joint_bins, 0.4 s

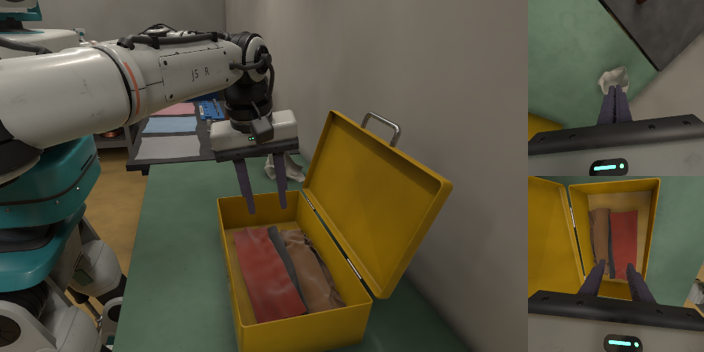R joints 109 53 -101 103 98 -78 -34, 505 -227 210, 20 13 -97, -97 13 -18, 47. L joints 101 46 -98 81 86 -81 -1, 600 308 188, 26 5 -96, 58 79 20, 3. Torso joints 363. Base. Camera 398 -687 511, 19 87 -46, 98 -20 3

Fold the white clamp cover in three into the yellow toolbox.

127 130 133 143 126 139 154 93 139 128 131 141 125 115 95 2 128 128 128 128
